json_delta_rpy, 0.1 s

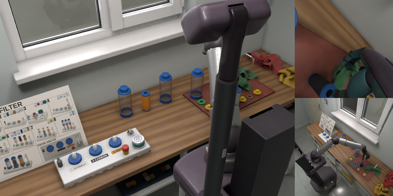R 559 -439 946, -42 -26 -87, 90 -28 -35, 56, tips 15 11 124, 24 82 125, 6 82 125, -10 40 66, -21 39 59. Base. Camera -507 595 1868, 70 -37 -61, -49 -87 -4

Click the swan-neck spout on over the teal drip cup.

{"arm": {"position": {"x": 7.7, "y": -5.0, "z": -1.1}, "rotation": {"roll": 1.5, "pitch": 1.0, "yaw": 0.3}}}
